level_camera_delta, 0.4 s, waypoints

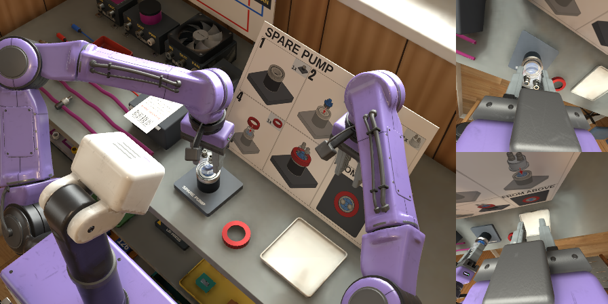R 242 885 631, 0 100 0, 72 0 -70, 30. L -26 976 723, 0 100 0, 89 0 -46, 36. Base. Camera 1076, 1 79 61, 100 -2 0

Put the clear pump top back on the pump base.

R500500500500500500500 L500513500500500500490 B500500500
